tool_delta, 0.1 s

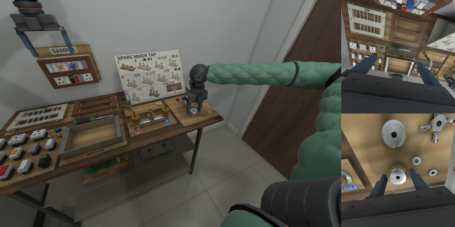R 130 418 552, 0 100 0, 91 0 41, 61. L -472 119 546, 0 100 0, 92 0 39, 110. Base. Head -23 38. Camera 1294, 0 62 78, 100 0 0

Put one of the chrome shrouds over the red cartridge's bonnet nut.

R500499505500500500500 L500500500500500500500 B500500500
